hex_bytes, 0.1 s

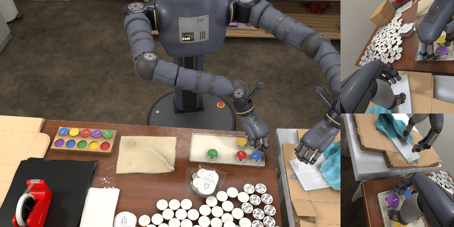R 259 1004 721, 0 100 0, 62 0 -78, 42, tips 15 18 124, 24 75 126, 6 75 125, -10 40 66, -21 39 60. L 398 937 624, 0 100 0, 84 0 55, 30, tips 15 -24 124, 21 -70 125, 4 -70 125, -13 -69 122, -28 -72 109. Base. Camera 1032, -4 76 65, 100 5 0

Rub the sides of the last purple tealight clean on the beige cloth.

801800806800800800A728018228018007CF8008007D8800800800800800800800800800800800800800BCA8017E97F38008008008007E8800800800800800800800800800800
